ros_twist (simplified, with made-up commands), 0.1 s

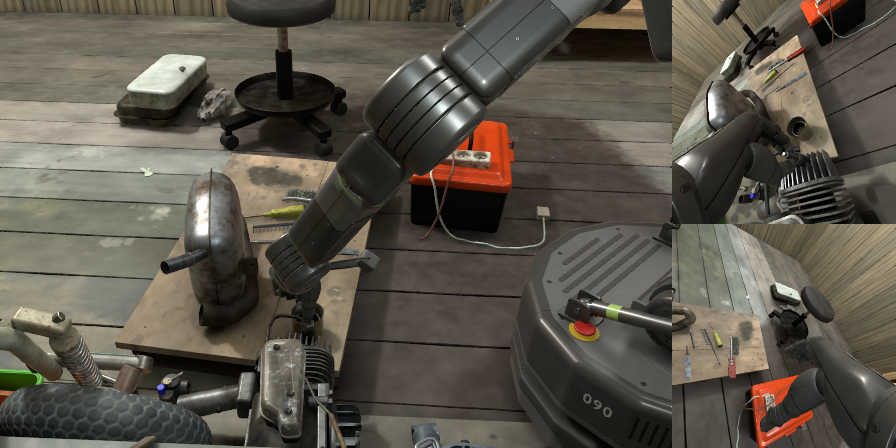R 604 6 603, 0 0 -100, 100 0 0, 96, tips 15 -12 123, 21 106 124, 4 106 125, -13 107 122, -28 104 102. L 410 498 245, 0 0 -100, -83 55 0, 10, tips 16 -34 124, 23 -57 125, 6 -61 126, -10 -43 56, -22 -41 51. Camera -200 960 965, 62 -53 -58, -65 -76 0

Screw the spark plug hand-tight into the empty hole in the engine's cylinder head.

right_twist: {linear: {x: 0.000, y: 0.001, z: 0.000}, angular: {x: 0.00, y: 0.00, z: 0.00}}
right_gripper: {position: 0.096}
right_thumb: {thumb_x: 0.000, thumb_y: 0.000, thumb_z: 0.000}
right_index: {index_x: 0.000, index_y: 0.000, index_z: 0.000}
right_middle: {middle_x: 0.000, middle_y: 0.000, middle_z: 0.000}
right_ring: {ring_x: 0.000, ring_y: 0.000, ring_z: 0.000}
right_little: {little_x: 0.000, little_y: 0.000, little_z: 0.000}
left_twist: {linear: {x: 0.002, y: -0.003, z: -0.001}, angular: {x: -0.02, y: 0.02, z: 1.52}}
left_gripper: {position: 0.011}
left_thumb: {thumb_x: 0.000, thumb_y: 0.000, thumb_z: 0.000}
left_index: {index_x: 0.000, index_y: 0.000, index_z: 0.000}
left_middle: {middle_x: 0.000, middle_y: 0.000, middle_z: 0.000}
left_ring: {ring_x: 0.000, ring_y: 0.000, ring_z: 0.000}
left_little: {little_x: 0.000, little_y: 0.000, little_z: 0.000}
